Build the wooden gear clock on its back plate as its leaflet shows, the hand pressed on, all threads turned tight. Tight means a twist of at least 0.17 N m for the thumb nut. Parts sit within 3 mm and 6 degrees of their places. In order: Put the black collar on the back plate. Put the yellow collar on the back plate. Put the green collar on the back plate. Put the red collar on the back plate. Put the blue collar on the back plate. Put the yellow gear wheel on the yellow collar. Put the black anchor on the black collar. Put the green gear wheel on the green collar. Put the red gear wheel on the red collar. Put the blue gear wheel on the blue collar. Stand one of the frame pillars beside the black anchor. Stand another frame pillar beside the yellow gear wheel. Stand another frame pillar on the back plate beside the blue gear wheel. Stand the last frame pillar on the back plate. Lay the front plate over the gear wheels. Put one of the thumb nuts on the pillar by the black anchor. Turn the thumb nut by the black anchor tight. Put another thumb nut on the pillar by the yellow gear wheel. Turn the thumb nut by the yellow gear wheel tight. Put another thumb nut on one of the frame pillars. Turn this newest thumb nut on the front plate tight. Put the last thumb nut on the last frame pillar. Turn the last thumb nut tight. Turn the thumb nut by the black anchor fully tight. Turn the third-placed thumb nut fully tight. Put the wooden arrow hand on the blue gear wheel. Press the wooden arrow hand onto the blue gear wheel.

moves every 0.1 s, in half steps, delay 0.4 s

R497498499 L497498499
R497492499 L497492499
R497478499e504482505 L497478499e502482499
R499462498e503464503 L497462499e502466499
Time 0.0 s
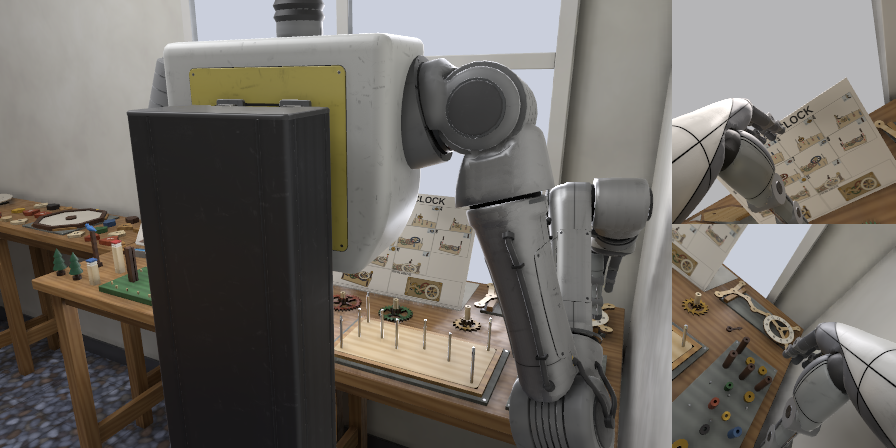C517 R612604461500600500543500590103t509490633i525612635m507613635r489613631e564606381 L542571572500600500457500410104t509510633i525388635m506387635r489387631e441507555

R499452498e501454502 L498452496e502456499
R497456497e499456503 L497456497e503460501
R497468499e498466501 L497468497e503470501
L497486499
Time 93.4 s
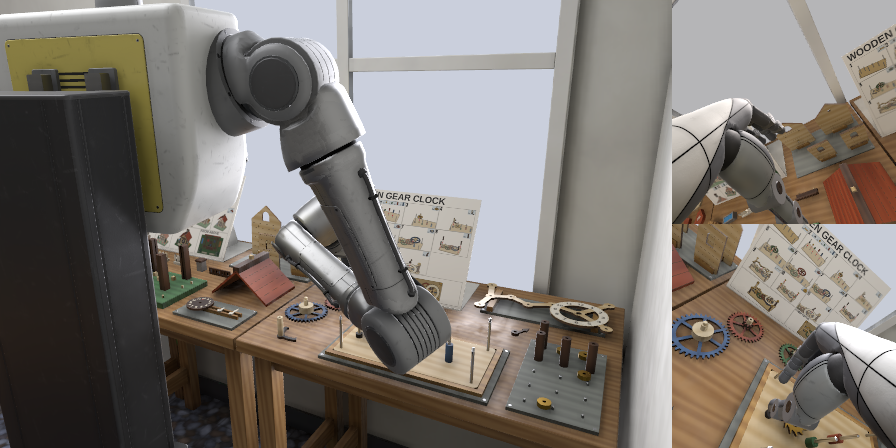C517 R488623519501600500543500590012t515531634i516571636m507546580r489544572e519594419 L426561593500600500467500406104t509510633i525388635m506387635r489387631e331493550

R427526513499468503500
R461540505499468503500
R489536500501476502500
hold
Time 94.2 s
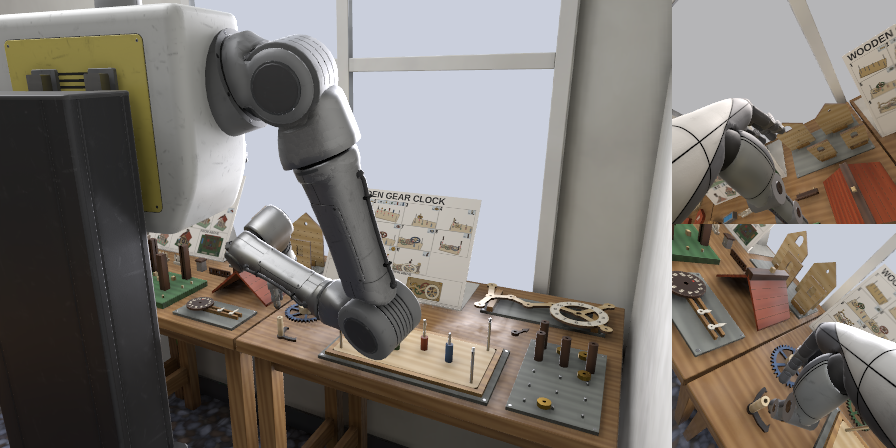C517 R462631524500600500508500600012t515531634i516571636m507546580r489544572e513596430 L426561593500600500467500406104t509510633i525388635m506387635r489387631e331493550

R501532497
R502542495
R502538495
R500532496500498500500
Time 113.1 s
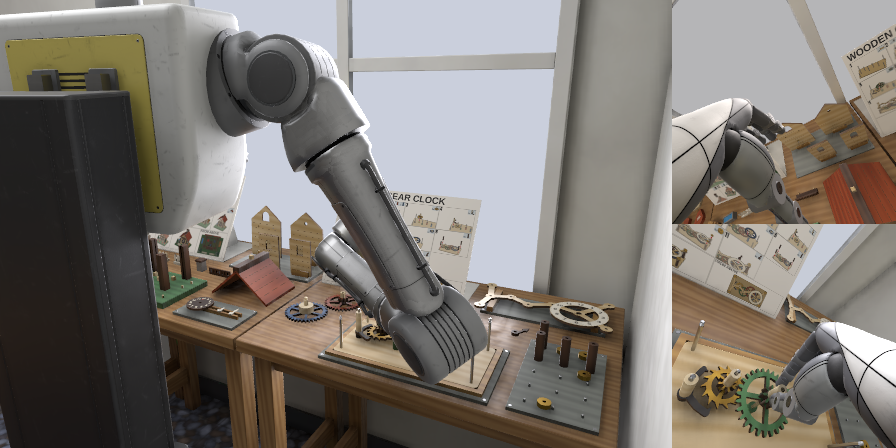C517 R528627501506600499579496561001t516538634i517561636m507548568r489547560e528588401 L427561593500600500467500406104t509510633i525388635m506387635r489387631e331493550

R501516497t504516494
hold
hold
hold
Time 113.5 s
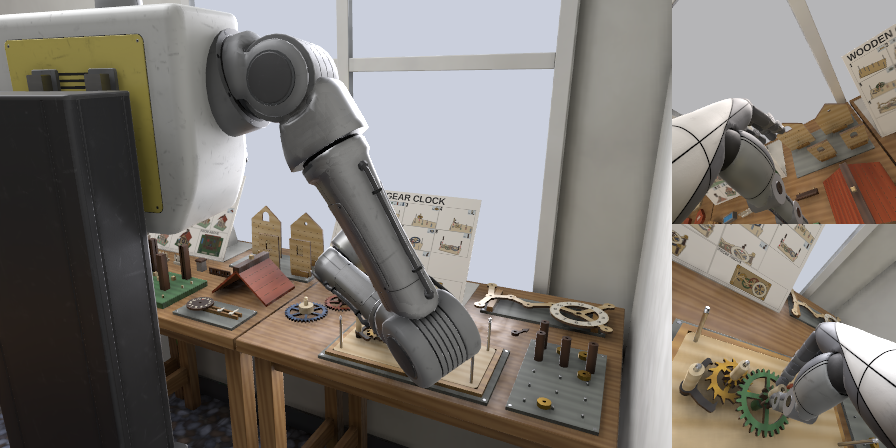C517 R528634501506600499579496561001t516538634i517561636m507548568r489547560e527588400 L426561593500600500467500406104t509510633i525388635m506387635r489387631e331493550

R499498498
R499492498
hold
hold
hold
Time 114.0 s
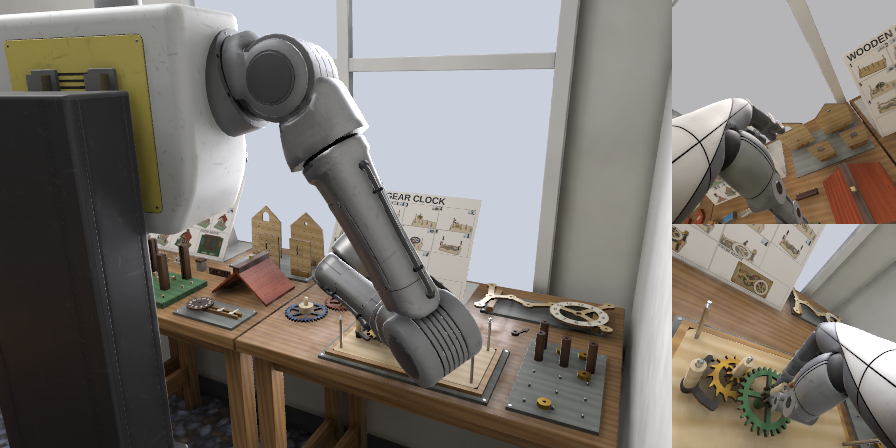C517 R528635501506600499579496561001t517538633i517561636m507548568r489547560e527588400 L426561593500600500467500406104t509510633i525388635m506387635r489387631e331493550

R499500498499490498500
R499502498498484496500
R499510498498488496500
R499514498
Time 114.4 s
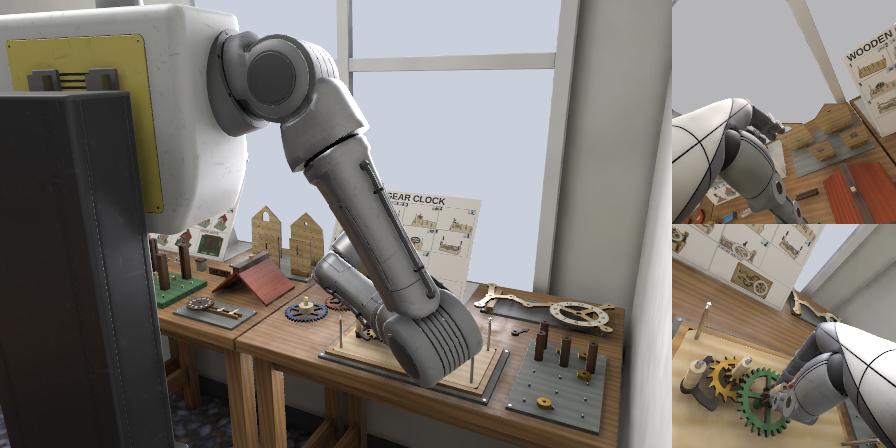C517 R528634501506600499579496561001t517538633i517561636m507548568r489547560e527588400 L427561593500600500467500406104t509510633i525388635m507387635r489387631e331493550

R499512498
hold
hold
hold
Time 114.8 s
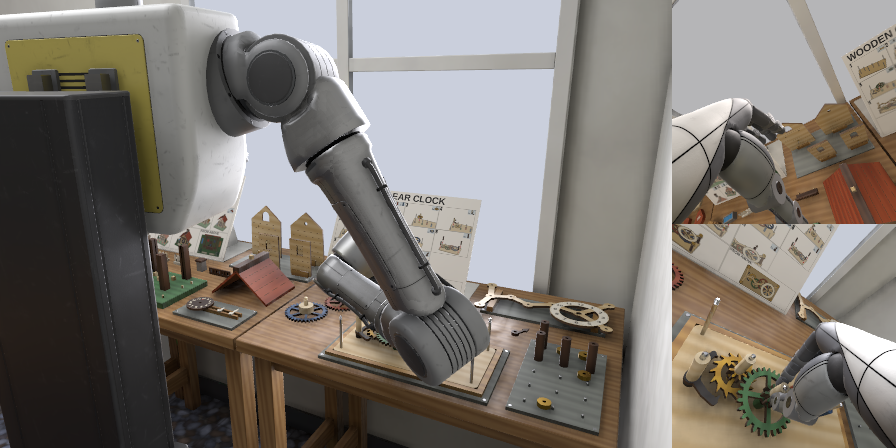C517 R528636501508600498574495567001t516538633i517561636m507548568r489547560e529587399 L427561593500600500467500406104t509510633i525388635m506387635r489387631e331493550

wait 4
R502500499t502508498i502491497
Rt500499500i500499500
Ri500501500
R499500498
Rt500500499i500501500
Ri500502500
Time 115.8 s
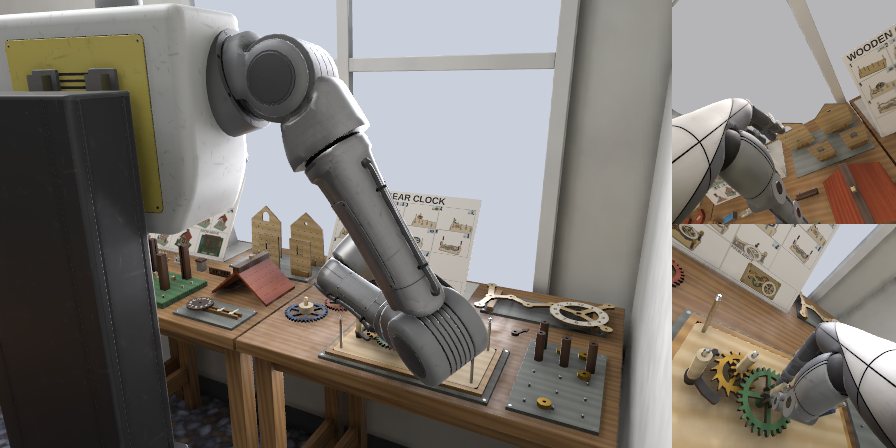C517 R528637501508600498574495567002t516537634i517561636m507548568r489547560e529587399 L426561593500600500467500406104t509510633i525388635m506387635r489387631e331493550

Rt499496500i499506500m500500501
Rt499492500i499510499m500499505r500498505
Rt499493501i499507500m500499504r500497507
Rt499497501m500499508r500498508
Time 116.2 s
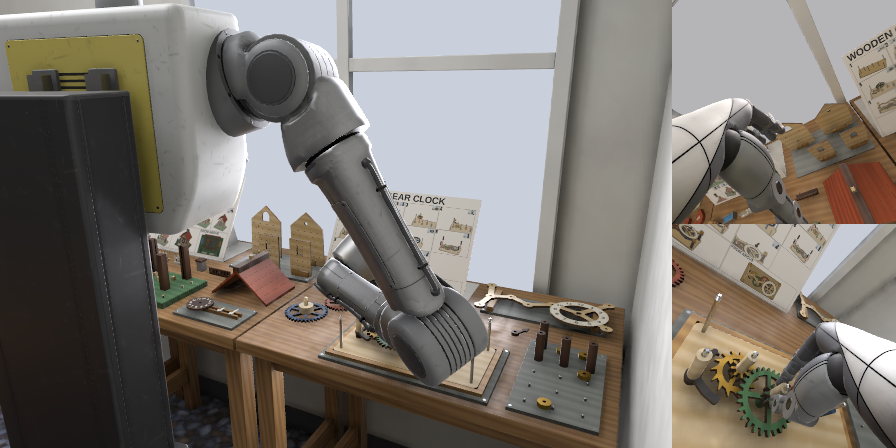C517 R528637501508600498574495567004t516535633i517563636m507548568r489547560e529587399 L427561593500600500467500406104t509510633i525388635m506387635r489387631e331493550

Rr500499506
Rt500502500m500500505
R499486498r500500502
R499462498m500500502r500500501
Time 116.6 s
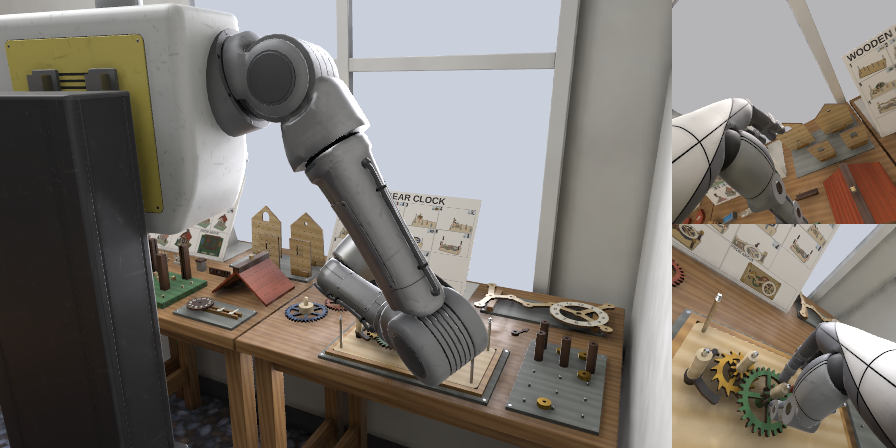C517 R528637501508600498574495567015t515528634i516572636m507547573r489544567e529587399 L427561593500600500467500406104t509510633i525388635m506387635r489387631e331493550

R497442508500496500500m500500502e520492516
R490430524501490502500m500500502e527492534
R478442550500480504500e528494558
R466468584499466507500
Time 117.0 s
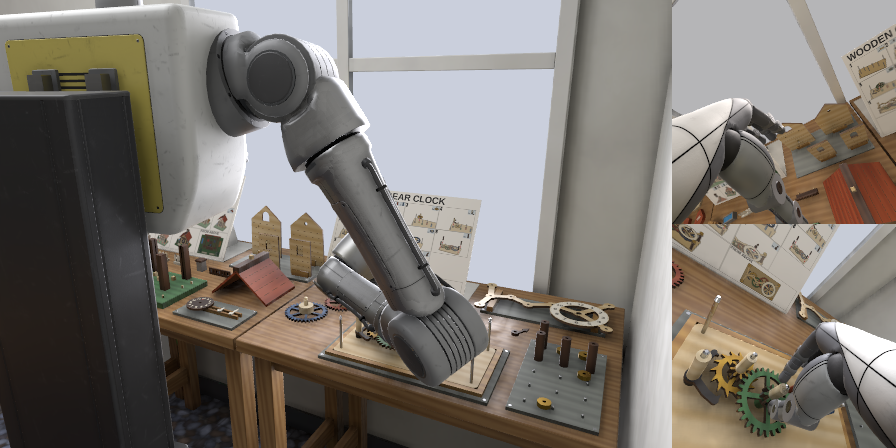C517 R528632501508600498574495567013t515530634i516572636m507547578r489544571e529587399 L427561593500600500467500406104t509510633i525388635m507387635r489387631e331493550

R456490607499458507500
R454498614499456507500
R452498613501456508500
R452498613501454508500e519480603
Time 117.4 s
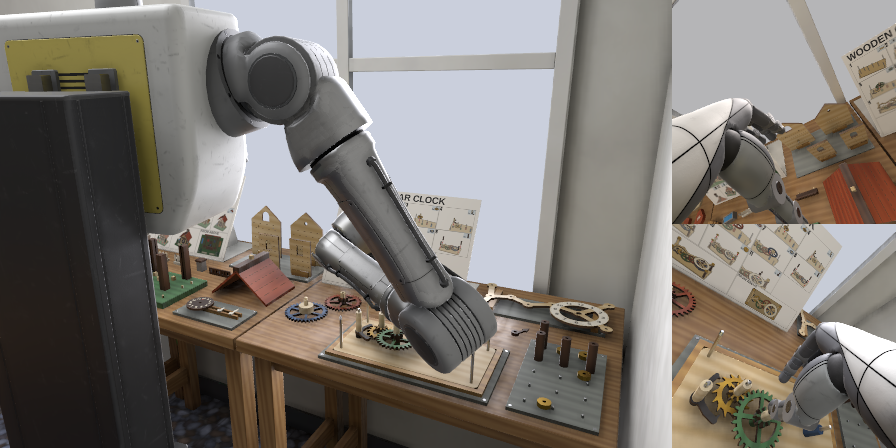C517 R523623514505600499561498579013t515530634i516572636m507547580r489544571e534586409 L427561593500600500467500406104t509510633i525388635m506387635r489387631e331493550

R452498613502454506500e516474606
R452498613502454504500e510472608
R454498612503456501500e502470608
R454498612503456501500
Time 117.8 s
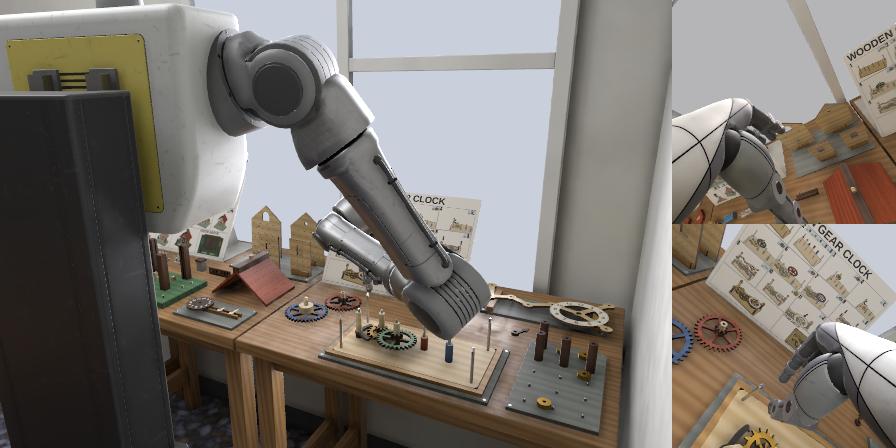C517 R514623535501600499538501593013t515530634i516572636m507547580r489544571e538584430 L427561593500600500467500406104t509510633i525388635m506387635r489387631e331493550

R459512595503454501500
R469538567501452502500
R485554537503456501500
R496552512503466501500
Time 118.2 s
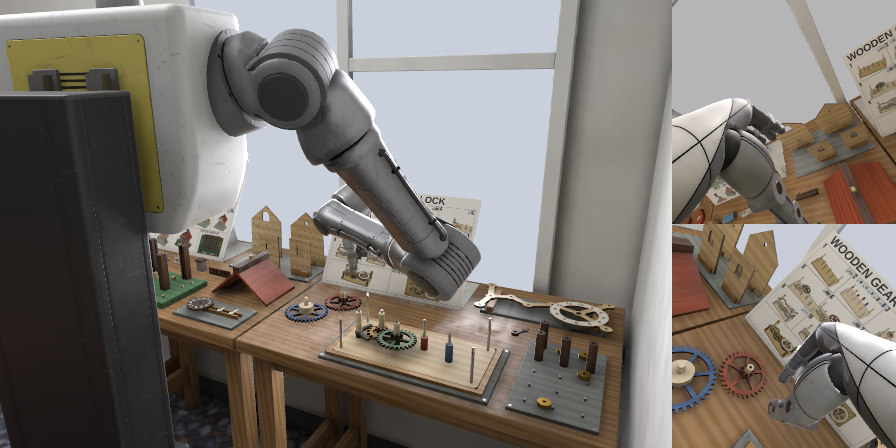C517 R503624561501600499503501600013t515530634i516572636m507547580r489544571e538577452 L427561593500600500467500406104t509510633i525388635m507387635r489387631e331493550

R502538499503478501500
hold
R501504497
hold
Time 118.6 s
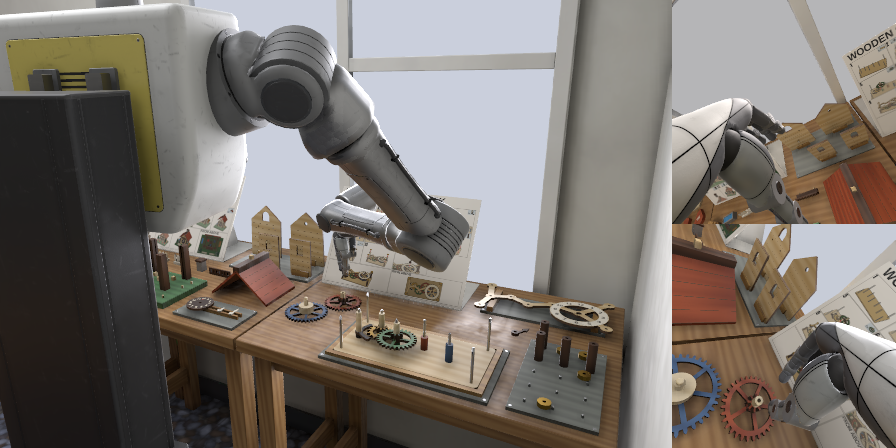C517 R500632568501600499477501597013t515530634i516572636m507547580r489544571e538572462 L426561593500600500467500406104t509510633i525388635m507387635r489387631e331493550

hold
R499518498501500502500t500501500i500498499
R497538499
R497544497
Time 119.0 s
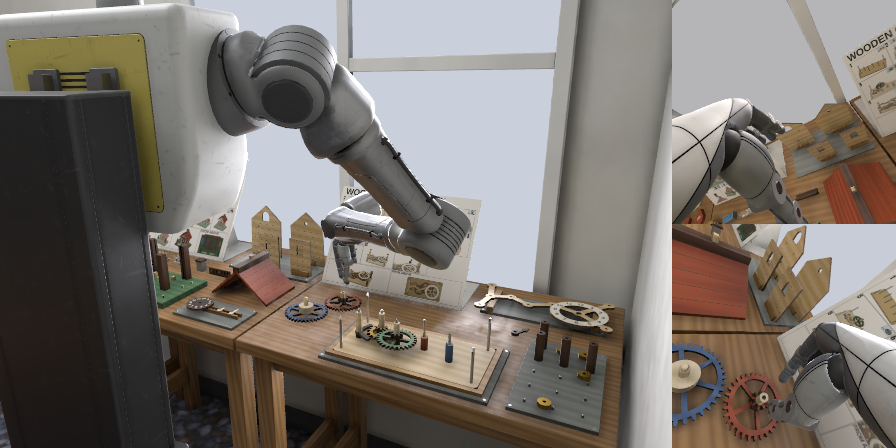C517 R500635568501600500473501596013t515530634i516572636m507547580r489544571e539572462 L426561593500600500467500406104t509510633i525388635m506387635r489387631e331493550

R495536498
R498530496500502500500
R501524497
R499514498
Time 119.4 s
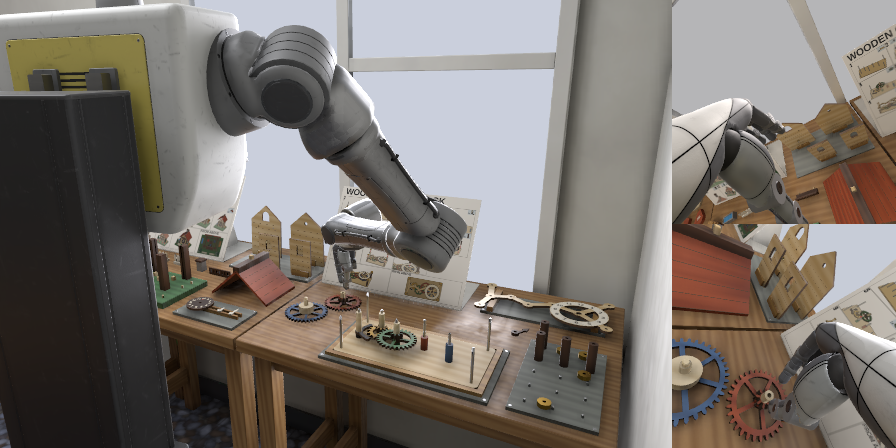C517 R500642568500600500472500596011t515531634i516570635m507547580r489544571e536574462 L426561593500600500467500406104t509510633i525388635m506387635r489387631e331493550

hold
hold
hold
hold
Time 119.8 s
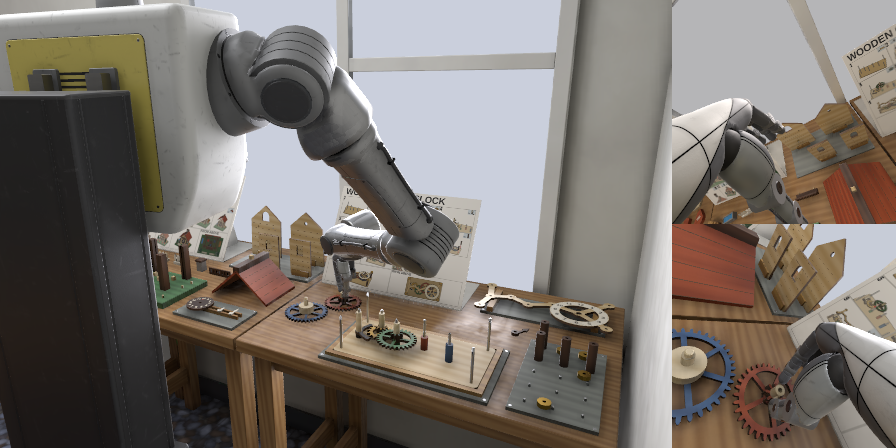C517 R500646568500600499473500596011t515531634i516570635m507547580r489544571e534576462 L426561593500600500467500406104t509510633i525388635m506387635r489387631e331493550

hold
R501496497
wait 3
Rt500502500i500498500
Rt501504500i500497500
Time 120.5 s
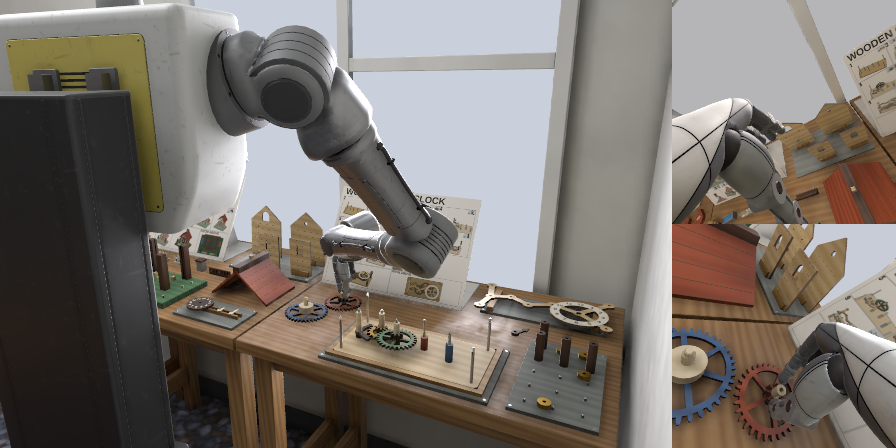C517 R500646568500600500473500596011t515531634i517570635m507547580r489544571e534576462 L426561593500600500467500406104t509510633i525388635m506387635r489387631e331493550

Ri500497500
Rt500504500i500496500
Rt500503500i500496500
Rt500503500i500496500
Rt500503500i500496500
Rt500499500i500501500
Rt500505498i501494498m500500499
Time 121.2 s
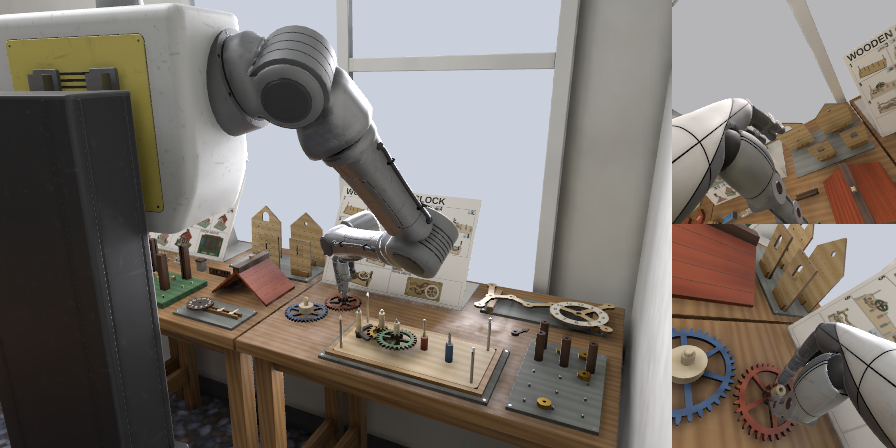C517 R500646568500600500473500596005t516535634i517566635m507547580r489544571e534576462 L426561593500600500467500406104t509510633i525388635m506387635r489387631e331493550

Rt501512496i502488496m500500497r500500497
Rt502517494i503484494
Rt501516495m500500496r500500497
R501494497t501516495m500500497r500500497
R501486497t501515495m500500497r500500497
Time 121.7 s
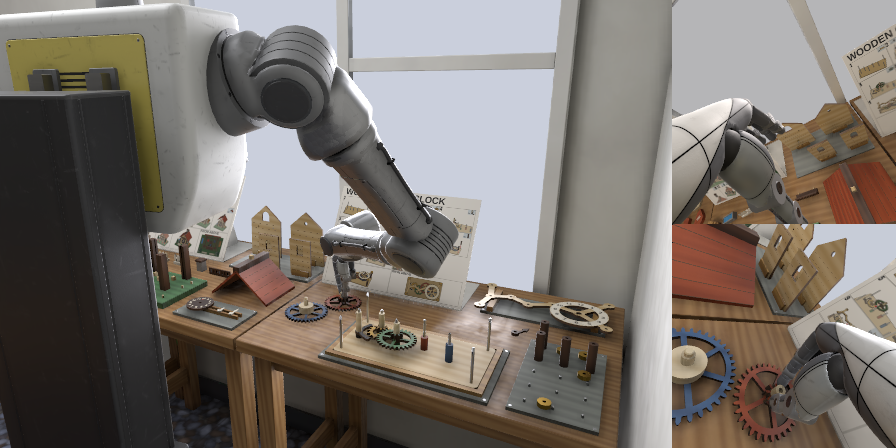C517 R500646568500600500473500596002t516537634i517563635m507547579r489544571e534576462 L426561593500600500467500406104t509510633i525388635m506387635r489387631e331493550

R499476498t501515495m500500497r500500497
R499466498t501515495m500500497r500501497
R499462498t501515495m500500497r500501497
R501464497t502515495m500500497r500501497
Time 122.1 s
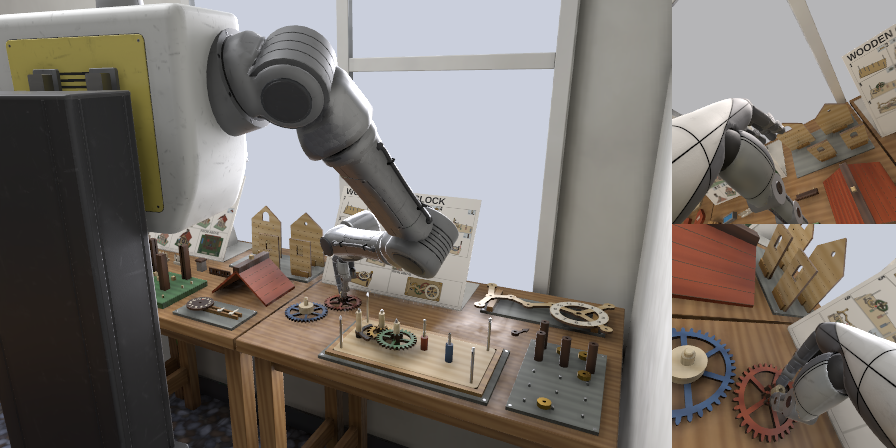C517 R500646568500600500473500596000t517538634i518562635m507547575r489544567e534576462 L426561593500600500467500406104t509510633i525388635m506387635r489387631e331493550

R500474496t502515495m500500497
Rt502515495m500501497r500501498
R499496498t502515495
Rt502515495r499502499
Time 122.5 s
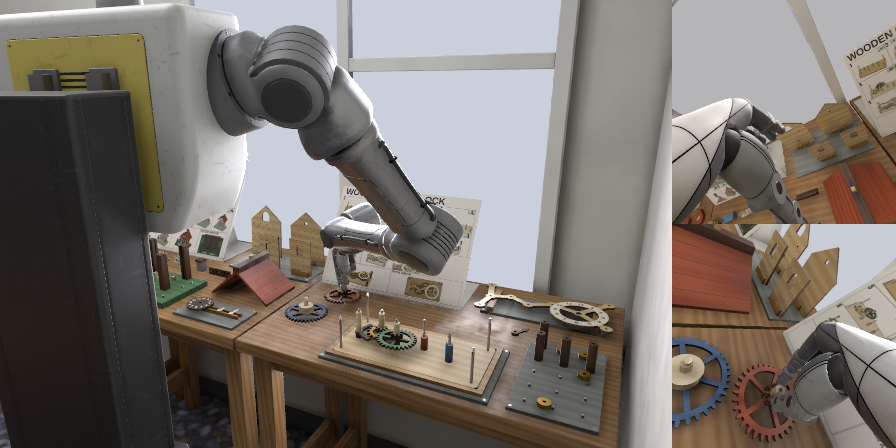C517 R500638568500600500473500596000t517538634i518562635m507547571r489545562e537574462 L426561593500600500467500406104t509510633i525388635m506387635r489387631e331493550

Rt502515495m500501499
R499484498t502515495
R499460498
R504434494
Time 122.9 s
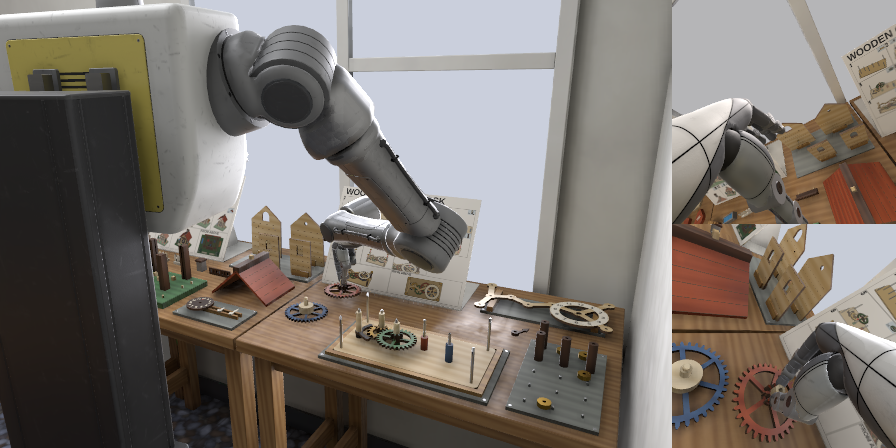C517 R500637568500600500473500596001t517538634i518562635m507548568r489546560e537573462 L426561593500600500467500406104t509510633i525388635m506387635r489387631e331493550

R507414486500502500500e537468500
R523422462500516500500e539480473
R545452427500534500500
R563484396498548501500
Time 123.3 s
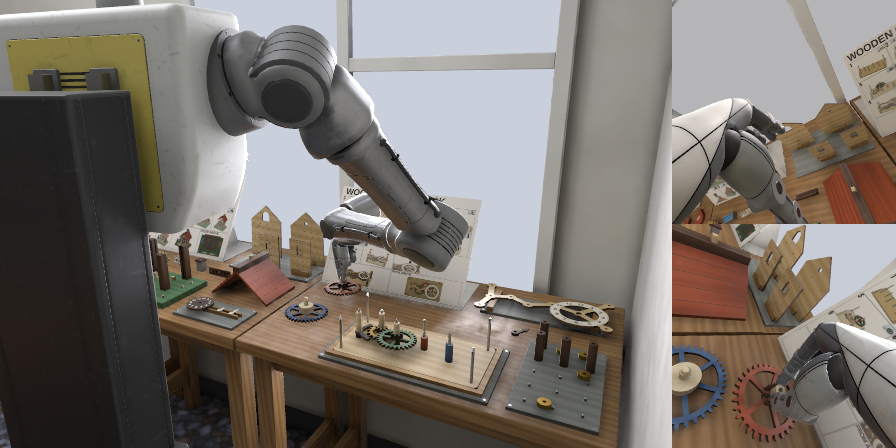C517 R500632568500600500473500596001t517538634i518562635m507549568r488547560e540571462 L426561593500600500467500406104t509510633i525388635m507387635r489387631e331493550

R570496386500552500500
R570500386500554500500
R568502387500554500500
R568504387497554499500
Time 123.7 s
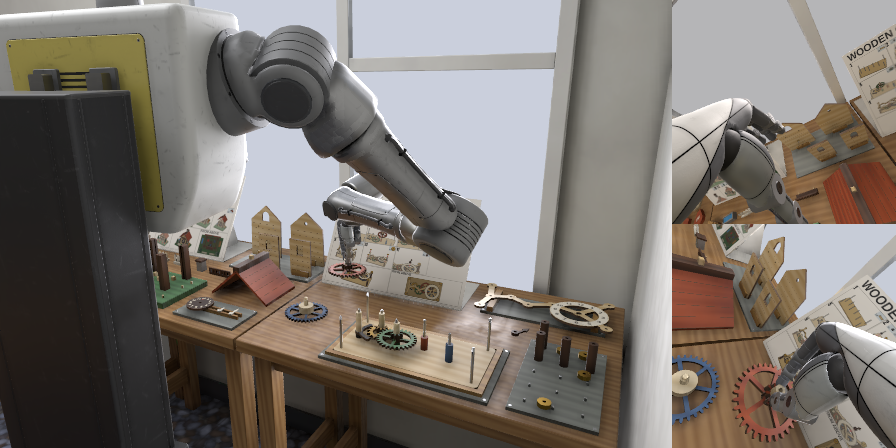C517 R508619555500600500493500600001t517538634i518562635m507549568r488547560e547571449 L426561593500600500467500406104t509510633i525388635m507387635r489387631e331493550

R569502389499552498500
R569502389499552498500e492506402
R570502386499552498500
R566502392498550496500
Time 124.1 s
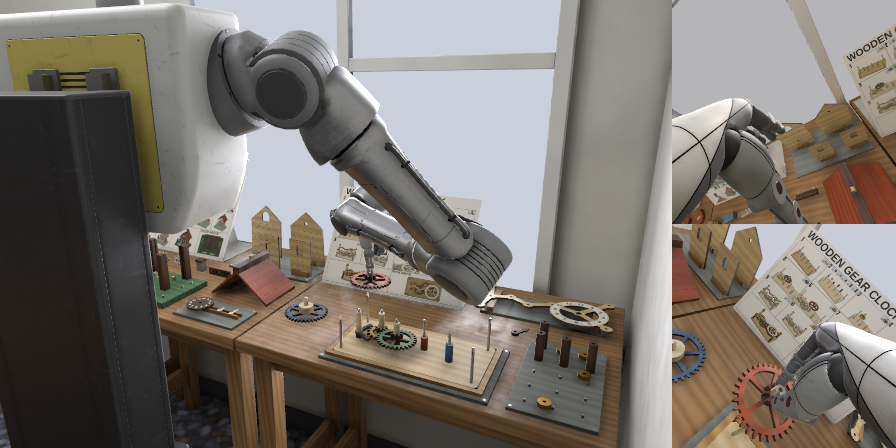C517 R520619536499600501526499597001t517538634i518562635m507549568r488547560e547577426 L427561593500600500467500406104t509510633i525388635m506387635r489387631e331493550

R559502402498546496500
R546506422498536496500
R530518448499524498500
R516522472499514498500
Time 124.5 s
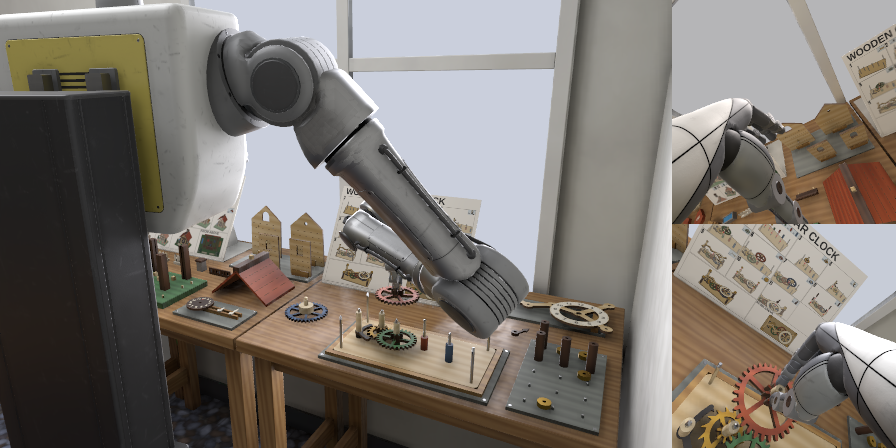C517 R534619514500600501558499581001t517538634i518562635m507549568r488547560e544577405 L427561593500600500467500406104t509510633i525388635m506387635r489387631e331493550

R507514486
hold
hold
hold
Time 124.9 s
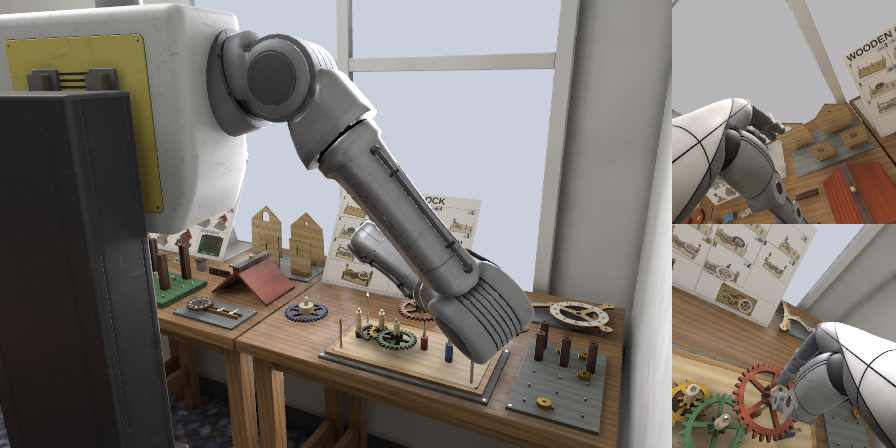C517 R543622500501600501575498567001t517538634i518562635m507549568r488547560e540578395 L427561593500600500467500406104t509510633i525388635m506387635r489387631e331493550

hold
hold
R497498499
hold
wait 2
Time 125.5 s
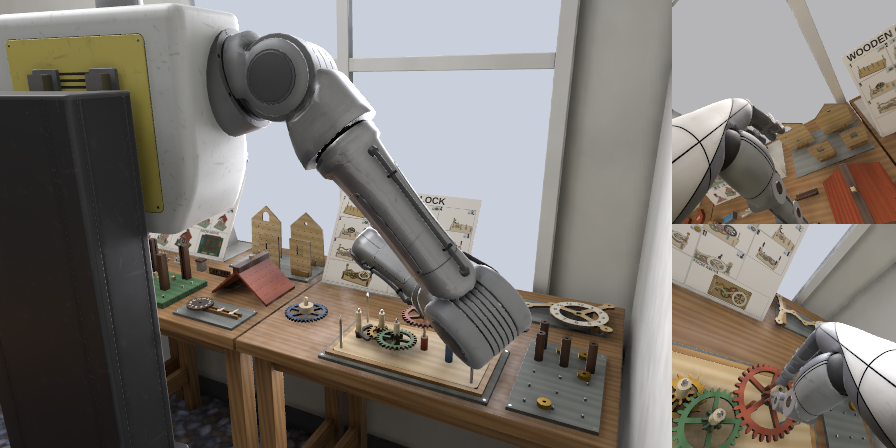C517 R543623500502600501576498565001t517538634i518562635m507549568r488547560e540578395 L427561593500600500467500406104t509510633i525388635m506387635r489387631e331493550

R497502499500502500500e502500506
R497506499502504499500e500502506
R498506501e498504505
R499506498
R499508498
R499510498
R499506498
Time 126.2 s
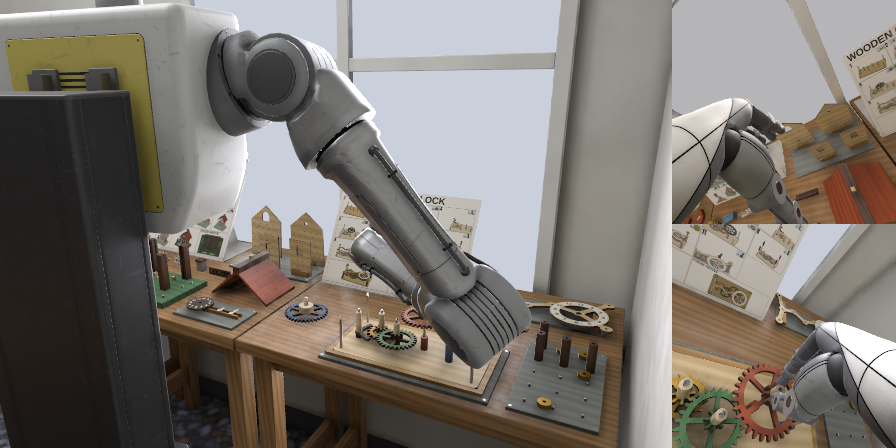C517 R543624500502600502577497564001t517538634i518562635m507549568r488547560e540578395 L427561593500600500467500406104t509510633i525388635m506387635r489387631e331493550

hold
hold
R499504498502500504500
R501512497502500506500
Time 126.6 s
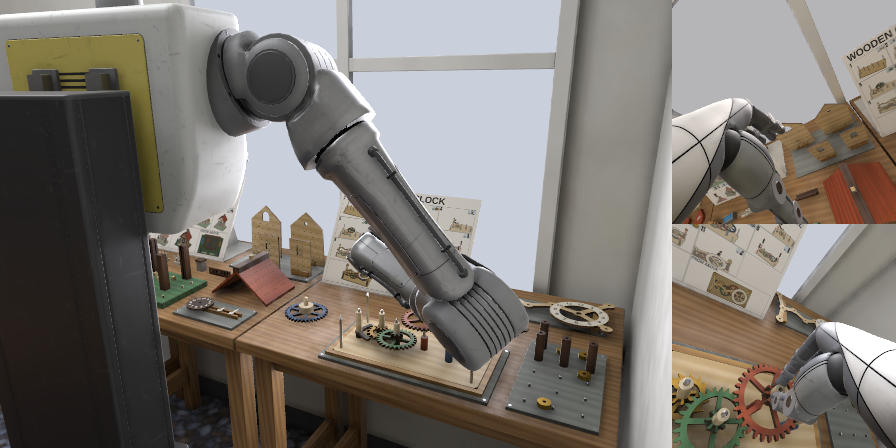C517 R543626500502600501577498564001t517538634i518562635m507549568r488547560e539579395 L427561593500600500467500406104t509510633i525388635m506387635r489387631e331493550

R501522497
R498530496503500501500t504516495
R498534496
R499532498
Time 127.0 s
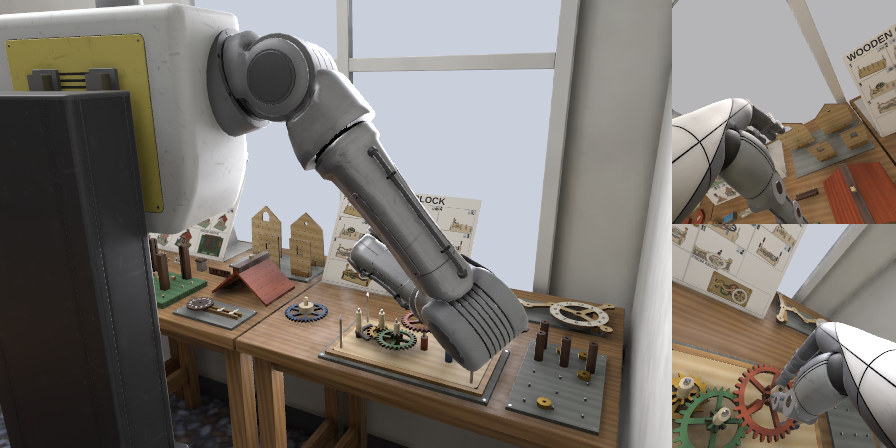C517 R543626500500600502577498564001t517538634i518562635m507549568r488547560e539579394 L427561593500600500467500406104t509510633i525388635m506387635r489387631e331493550

R497520499
hold
R499498498
hold
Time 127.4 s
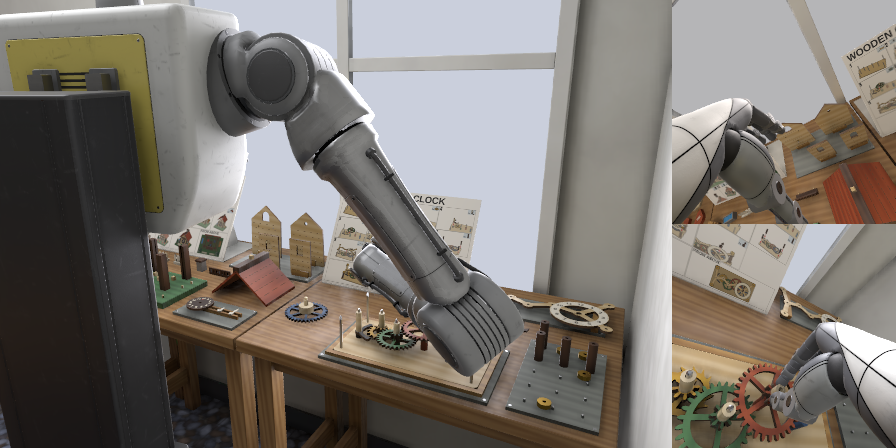C517 R543633499499600503577498564001t517539634i518562635m507549568r488547560e536580393 L427561593500600500467500406104t509510633i525388635m506387635r489387631e331493550

Rt503511496i501489496
Rt501504499i500496499
Rt500499500i500501500
hold
Rt500499500i500501500
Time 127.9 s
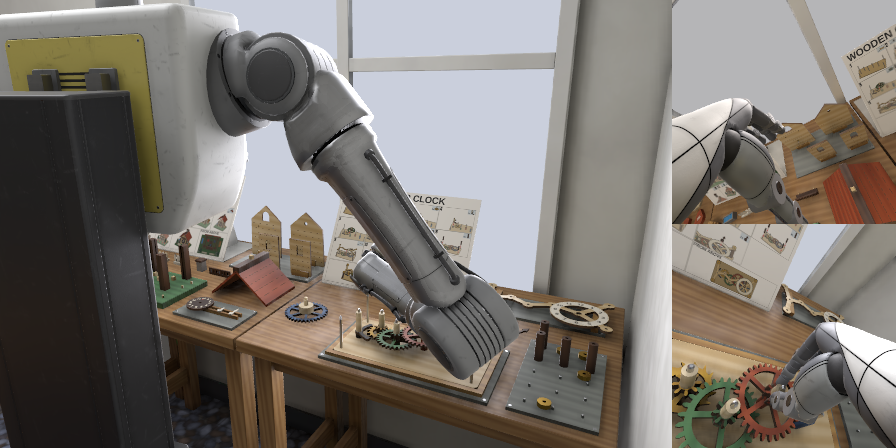C517 R543634500499600503577498564001t517539634i517563635m507549568r488547560e536581393 L427561593500600500467500406104t509510633i525388635m506387635r489387631e331493550

hold
Rt500497500i500503500
Rt499493500i500508500m500499503r500498503
Rt498489500i499511500m500499504r501497507
Rt498488500i499512500m500498508r501497507
Rt498488500i499512500m499498508r501498507
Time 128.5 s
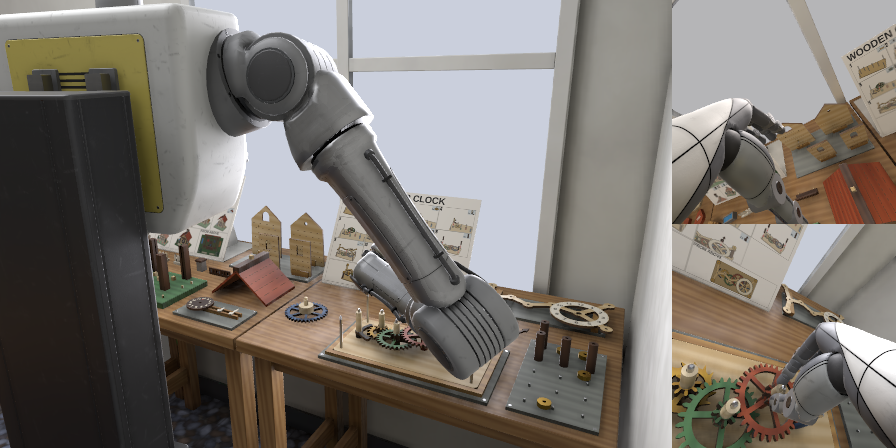C517 R543634500499600503577498564005t516535634i517566635m507549568r488547560e536581393 L427561593500600500467500406104t509510633i525388635m506387635r489387631e331493550

Rm499499507
Rm500500505r500500503
hold
R499494498
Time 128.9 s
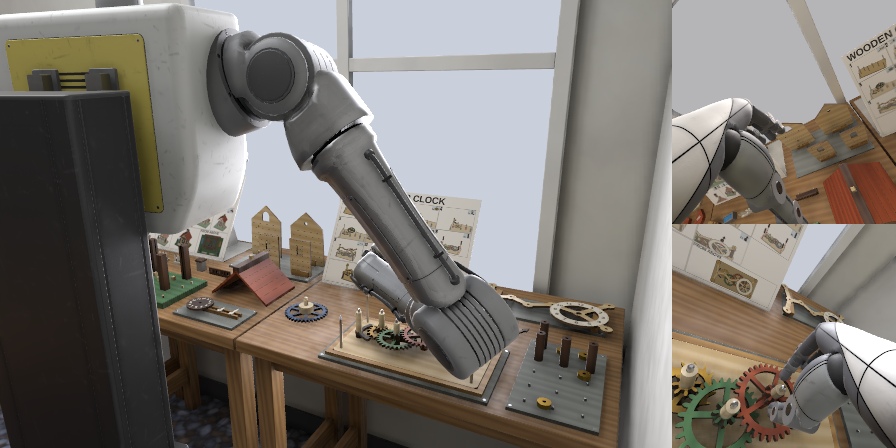C517 R543634500499600503577498564023t514523634i516579635m507547575r489544568e536581393 L427561593500600500467500406104t509510633i525388635m506387635r489387631e331493550

R499474498r500500501
R496452502500498500500e519488509
R475444519500490500500e524492527
R451450538498482501500e520500548
